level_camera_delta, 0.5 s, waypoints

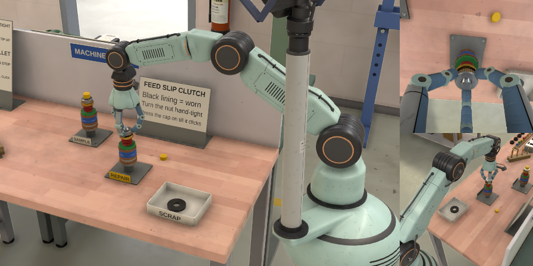R -230 834 1449, -1 100 0, 69 0 -72, 34, tips 0 -25 146, 21 12 146, -22 13 146. Base. Camera 1000, 0 50 86, 100 -1 0

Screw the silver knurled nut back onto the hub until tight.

R500500500499622500485t500518492i481489489m520488489 B500500500
